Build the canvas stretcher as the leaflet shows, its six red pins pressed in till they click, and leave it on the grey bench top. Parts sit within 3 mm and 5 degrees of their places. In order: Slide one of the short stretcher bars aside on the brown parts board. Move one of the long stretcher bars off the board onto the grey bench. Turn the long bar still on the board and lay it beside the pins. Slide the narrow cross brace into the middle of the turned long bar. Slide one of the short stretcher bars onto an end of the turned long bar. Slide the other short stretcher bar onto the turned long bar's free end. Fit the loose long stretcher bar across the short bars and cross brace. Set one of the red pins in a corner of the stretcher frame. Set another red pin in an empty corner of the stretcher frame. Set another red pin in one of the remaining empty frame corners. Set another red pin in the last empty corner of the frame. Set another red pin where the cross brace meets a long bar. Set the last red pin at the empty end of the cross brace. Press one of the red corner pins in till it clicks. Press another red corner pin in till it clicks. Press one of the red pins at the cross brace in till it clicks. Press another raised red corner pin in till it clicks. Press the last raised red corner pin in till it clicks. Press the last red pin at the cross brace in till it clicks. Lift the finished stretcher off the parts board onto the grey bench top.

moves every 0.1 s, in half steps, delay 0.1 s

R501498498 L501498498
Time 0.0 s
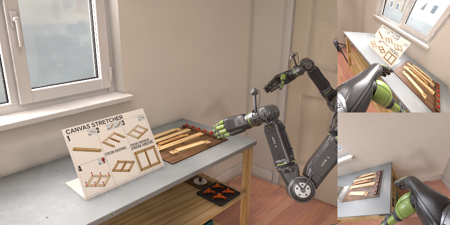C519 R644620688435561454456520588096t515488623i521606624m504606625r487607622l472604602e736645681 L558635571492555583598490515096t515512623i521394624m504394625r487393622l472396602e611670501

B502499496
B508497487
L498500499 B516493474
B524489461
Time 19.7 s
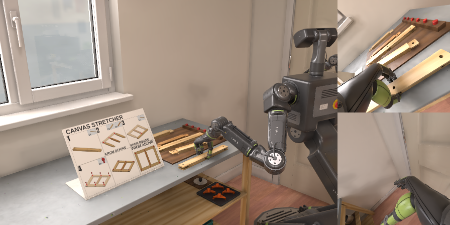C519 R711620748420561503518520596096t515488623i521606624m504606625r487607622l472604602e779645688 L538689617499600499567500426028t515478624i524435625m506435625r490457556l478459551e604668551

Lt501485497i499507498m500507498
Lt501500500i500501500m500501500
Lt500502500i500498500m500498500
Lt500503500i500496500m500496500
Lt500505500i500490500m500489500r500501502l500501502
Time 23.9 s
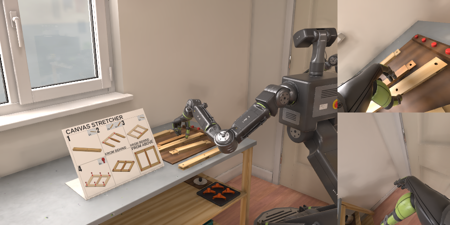C519 R710620749421561503518520596096t515488623i521606624m504606625r487607622l472604602e779645688 L514679663499600500564500423044t515483624i524424625m507424625r490460566l479461559e559655579

L503526499499500502500
L503524499
L501518496
L501514496
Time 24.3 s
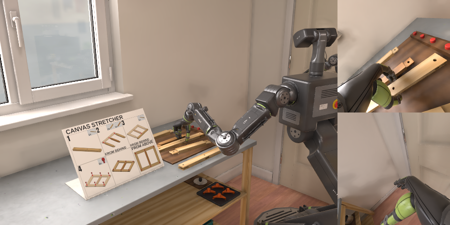C519 R710620749421561503518520596096t515488623i521606624m504606625r487607622l472604602e779645688 L514684663499600499564500423043t515482624i524424625m507424625r490460566l479461559e561657579

L503512497
L503508497
L501508498
hold
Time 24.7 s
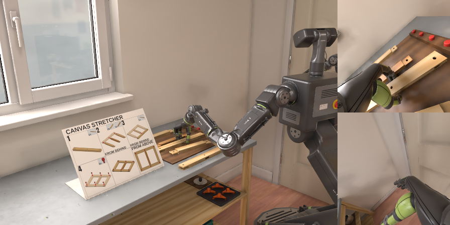C519 R710620749421561503518520596096t515488623i521606624m504606625r487607622l472604602e779645688 L514686662498600500564501423043t515482624i524424625m507424625r490460566l479461559e562658578

hold
Lt500496500i500504500m500505500
hold
Lt500496500i500504500
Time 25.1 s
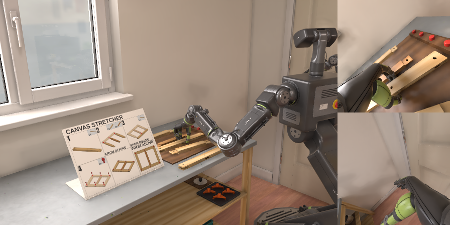C519 R710620749420561503518520596096t515488623i521606624m504606625r487607622l472604602e779645688 L514686662498600500564502423040t515480624i524426625m507426625r490460566l479461559e562658578

Lt500496500i500504500m500505500
Li500504500m500499500
Lt500501500i500504500
Lt500496499i500501500m500502500
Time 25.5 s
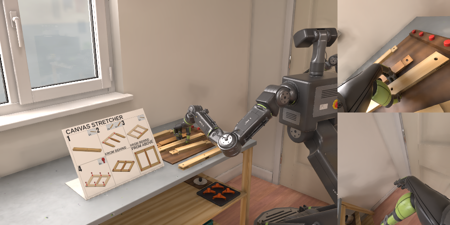C519 R710620748420561503518520596096t515488623i521606624m504606625r487607622l472604602e779645688 L514686662498600500564502423034t515478624i524430625m507429625r490460566l479461559e562658577

Lt501485497i499506499m499508499r500500498l500499498
Lt502474493i499510498m499512497r500500497l501500497
Lt503471491i498513496m499513495l501499497
L500504500t503471491i499514496m499514495r500500497l501499497
